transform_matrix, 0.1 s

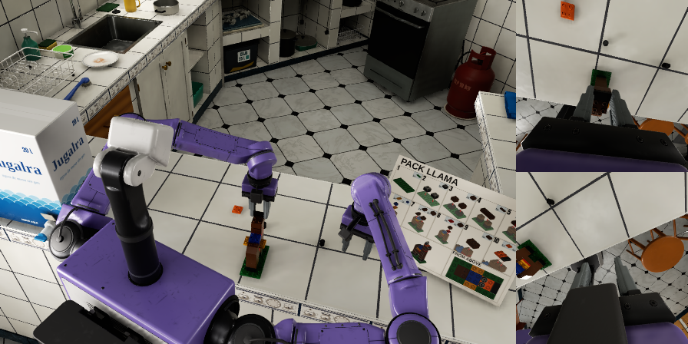R 459 -320 212, 0 0 -100, 0 -100 0, 45. L 490 -13 160, 1 -1 -100, 28 -96 1, 31. Base. Camera -303 -459 1084, 66 38 -65, 51 -86 2
right matrix: 1.000 0.002 -0.002 0.459 0.002 -1.000 0.001 -0.320 -0.002 -0.001 -1.000 0.212; gripper: 0.045
left matrix: 0.959 0.284 0.007 0.490 0.284 -0.959 -0.013 -0.013 0.003 0.014 -1.000 0.160; gripper: 0.031
base: 0.000 0.000 0.000

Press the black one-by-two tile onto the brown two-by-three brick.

right matrix: 1.000 0.002 -0.002 0.460 0.002 -1.000 0.000 -0.320 -0.002 0.000 -1.000 0.211
left matrix: 0.959 0.284 0.002 0.494 0.284 -0.959 -0.005 -0.010 0.001 0.005 -1.000 0.155; gripper: 0.021
base: 0.000 0.000 0.001
